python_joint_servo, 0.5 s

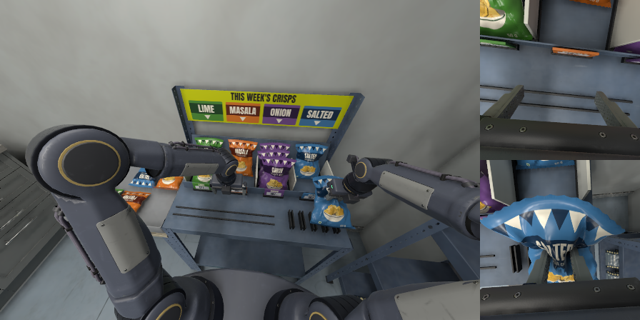R joints -11 6 -21 114 -21 44 0, 419 -312 1017, 26 0 -97, 0 -100 0, 30. L joints -26 25 -3 112 -31 44 46, 430 91 979, 19 0 -98, 3 -100 1, 110. Torso joints 526. Base. Camera 53 8 1543, 71 7 -70, 10 -99 0
right.servo_j([-0.188, 0.101, -0.375, 1.985, -0.360, 0.765, -0.006])
right.gripper.move(0.030)
left.servo_j([-0.456, 0.443, -0.050, 1.954, -0.543, 0.776, 0.801])
left.gripper.move(0.110)
torso.move(0.526)
base.move(0.000, 0.000, 0.000)

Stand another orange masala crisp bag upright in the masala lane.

right.servo_j([-0.189, 0.100, -0.375, 1.985, -0.362, 0.766, -0.004])
right.gripper.move(0.029)
left.servo_j([-0.052, 0.506, -0.083, 1.840, -0.381, 0.933, 0.295])
